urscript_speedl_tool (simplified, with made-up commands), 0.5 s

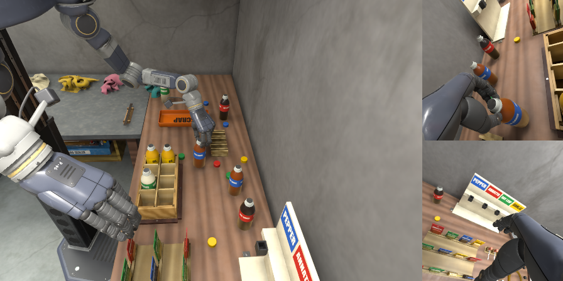R -173 385 240, 0 100 0, 99 0 -14, 96, tips 15 -12 123, 21 106 124, 4 106 125, -13 107 122, -28 104 102. L -16 679 763, 1 100 0, -61 0 80, 20, tips 14 -28 124, 24 -64 126, 6 -63 124, -10 -41 58, -22 -40 53. Base. Camera 834, 2 66 75, 100 -4 0

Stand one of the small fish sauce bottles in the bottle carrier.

right: speedl(in_tool([-0.001, 0.000, 0.000, 0.00, 0.00, 0.00]), a=5)
right: rq_move(0)
right: set_thumb([0.000, 0.000, 0.000])
right: set_index([0.000, 0.000, 0.000])
right: set_middle([0.000, 0.000, 0.000])
right: set_ring([0.000, 0.000, 0.000])
right: set_little([0.000, 0.000, 0.000])
left: speedl(in_tool([0.137, -0.150, -0.091, 0.03, -0.04, -0.07]), a=5)
left: rq_move(241)
left: set_thumb([0.000, 0.000, 0.000])
left: set_index([0.000, 0.000, 0.000])
left: set_middle([0.000, 0.000, 0.000])
left: set_ring([0.000, 0.000, 0.000])
left: set_little([0.000, 0.000, 0.000])
set_base([0.000, 0.000, 0.000])
